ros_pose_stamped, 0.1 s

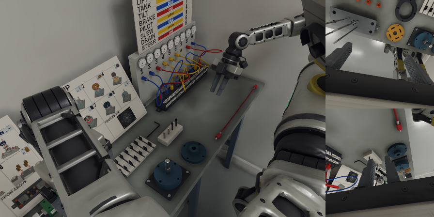R 369 -207 172, 11 48 -87, -96 29 4, 22. L 387 405 318, 0 0 -100, 0 -100 0, 110. Base. Camera 117 502 735, 45 -60 -67, -82 -57 -4
right_pose: {position: {x: 0.3691, y: -0.2069, z: 0.1718}, orientation: {x: -0.573, y: 0.779, z: 0.167, w: 0.194}}
right_gripper: {position: 0.0219}
left_pose: {position: {x: 0.3868, y: 0.4055, z: 0.3176}, orientation: {x: -1.000, y: 0.000, z: 0.000, w: 0.000}}
left_gripper: {position: 0.1100}
base: {forward: 0.0000, left: 0.0000, turn_left: 0.000}

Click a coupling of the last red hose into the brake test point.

right_pose: {position: {x: 0.3369, y: -0.1754, z: 0.1313}, orientation: {x: -0.614, y: 0.733, z: 0.201, w: 0.213}}
left_pose: {position: {x: 0.3867, y: 0.4055, z: 0.3174}, orientation: {x: -1.000, y: 0.000, z: 0.000, w: 0.000}}
base: {forward: 0.0002, left: 0.0000, turn_left: 0.000}
